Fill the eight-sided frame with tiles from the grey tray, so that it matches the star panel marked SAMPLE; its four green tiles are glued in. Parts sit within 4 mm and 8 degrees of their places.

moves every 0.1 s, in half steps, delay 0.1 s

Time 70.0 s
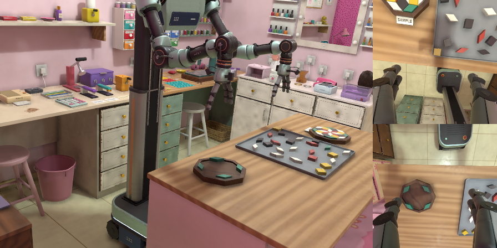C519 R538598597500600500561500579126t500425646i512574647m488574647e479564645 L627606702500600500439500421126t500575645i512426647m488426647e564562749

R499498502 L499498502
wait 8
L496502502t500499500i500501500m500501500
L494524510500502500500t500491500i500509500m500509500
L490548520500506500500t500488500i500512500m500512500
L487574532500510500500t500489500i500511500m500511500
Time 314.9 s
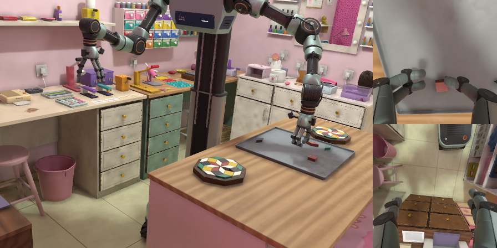C519 R394598663500600500586500448126t500425646i512574647m488574647e434564727 L639643619500600499570500571030t500524629i512477631m488477631e639525674

B472496547
B480497535
B488499520
hold
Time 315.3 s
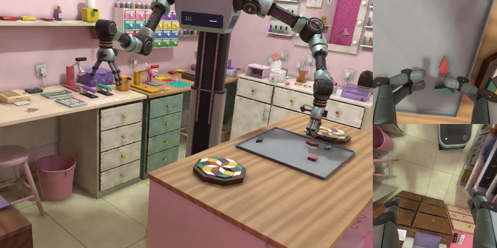C519 R412597657500600500592500461126t500425646i512574647m488574647e442564725 L660643649500600499559501581030t500524629i512477631m488477631e652526703

hold
hold
hold
hold
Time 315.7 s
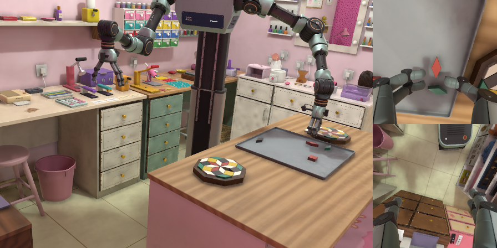C519 R413598656500600500593500462126t500425646i512574647m488574647e443564725 L662643651500600500558500581030t500524629i512477631m488477631e653526705

hold
hold
hold
hold
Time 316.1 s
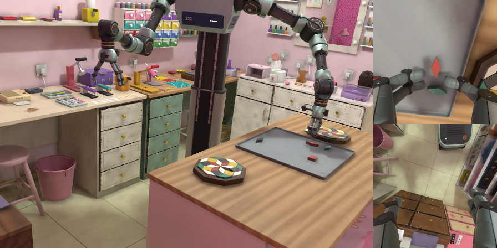C519 R413598656500600500593500462126t500425646i512574647m488574647e443564726 L662643651500600499558500581030t500524629i512477631m488477631e653526705

L502526504
L503552507500498500500
L499558509
L499542506
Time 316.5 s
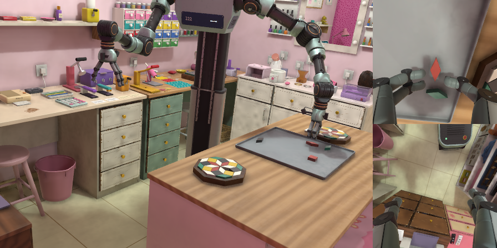C519 R413598656500600500593500462126t500425646i512574647m488574647e443564726 L662648651500600500558500582030t500524629i512477631m488477631e650534708

L498524503
hold
L499498502
hold
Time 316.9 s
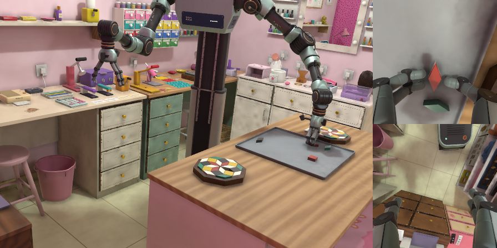C519 R413598656500600500593500462126t500425646i512574647m488574647e443564726 L662655652500600500558500582030t500524629i512477631m488477631e646542708

R500498504
hold
Lt500493500i500505500m500506499
hold
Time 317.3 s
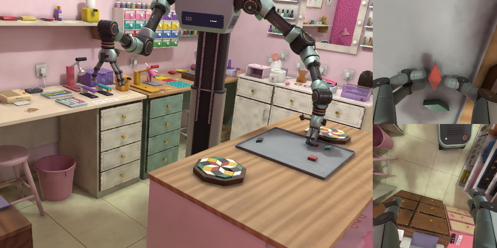C519 R413598656500600500593500462126t500425646i512574647m488574647e443564726 L662655652500600500558500582030t500524629i512477631m488477631e646542708

Li500505500m500505500
Li500505500m500505500
Lt500499500i500505500m500505500
Lt500498500i500505500m500505500
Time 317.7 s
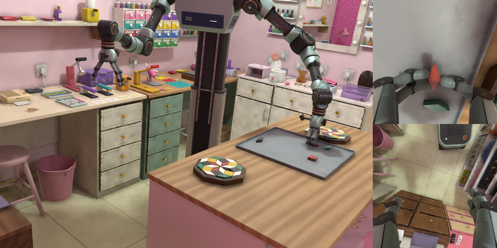C519 R413598656500600500593500462126t500425646i512574647m488574647e443564726 L662655652500600500558500582018t500518629i512482631m488483631e646542708

Lt500502500i500501500m500501500
Lt500498498i500502498m500502498
Lt500495496i500504497m500504497
Lt500493496i500505497m500505497
hold
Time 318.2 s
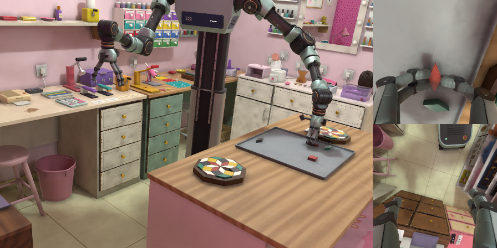C519 R413598656500600500593500462126t500425646i512574647m488574647e443564726 L662655652500600500558500582016t500518629i512485630m488485630e646542708

Lt500492496i500507497m500507497
hold
L499494502
L501480503
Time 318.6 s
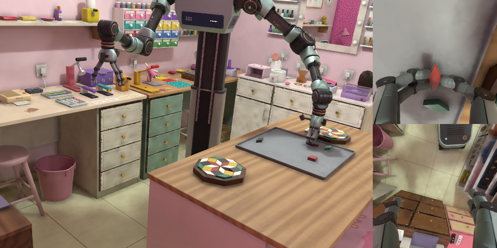C519 R413598656500600500593500462126t500425646i512574647m488574647e443564726 L662654652500600500558500582016t500518629i512485631m488485631e646542708

L501460503
L492446495500494500500
L475444480500484500500
L462458470500474500500
